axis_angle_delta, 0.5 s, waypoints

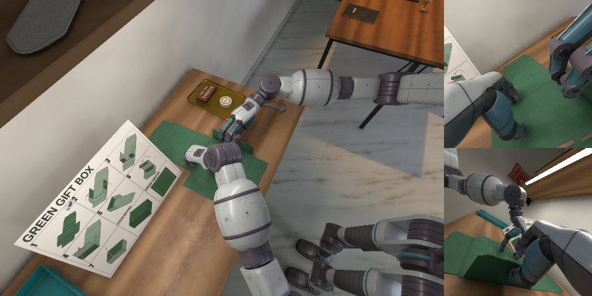R 626 -143 72, 21 58 -79, 27 74 62, 45, tips 20 25 153, 30 90 154, 6 91 154. L 685 -5 22, 0 -1 -100, -100 1 0, 61, tips 20 -17 153, 30 -98 155, 6 -98 154. Base. Camera 415 285 830, 26 -43 -87, -89 -46 -3

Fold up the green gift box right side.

right position: -0.9 4.3 -1.0; rotation: -0.89 0.41 -0.22 3.7; gripper: 5.0; thumb: 0.2 -0.3 0.0; index: 0.0 0.5 0.0; middle: 0.0 0.4 0.0
left position: 0.0 0.1 -1.4; rotation: 0.73 0.19 0.66 0.7; gripper: 4.6; thumb: 0.5 -0.8 0.0; index: -0.1 -0.2 0.0; middle: 0.0 -0.1 0.0
base: 0.0 0.0 0.0
